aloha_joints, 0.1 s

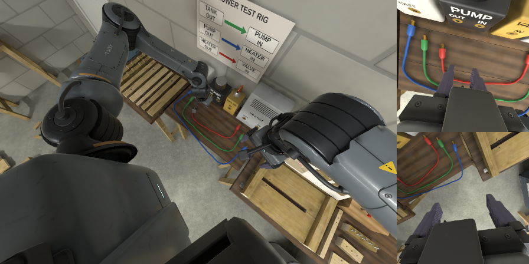R joints 118 9 -103 108 -74 24 -171, 391 11 421, 0 0 -100, 0 -100 0, 94. L joints 86 64 -120 108 -52 -26 150, 443 385 156, 25 12 -96, 35 -94 -2, 35. Torso joints 726. Base. Camera 187 44 870, 16 27 -95, 85 -52 0
[1.509, 1.114, -2.089, 1.890, -0.906, -0.452, 2.615, 0.37, 2.058, 0.165, -1.793, 1.886, -1.286, 0.414, -2.986, 1.00, 0.726, 0.000, 0.000, 0.000]

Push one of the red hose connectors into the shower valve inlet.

[1.407, 1.160, -2.115, 1.839, -0.727, -0.507, 2.522, 0.37, 2.058, 0.165, -1.793, 1.886, -1.287, 0.414, -2.986, 1.00, 0.726, 0.000, 0.000, 0.000]
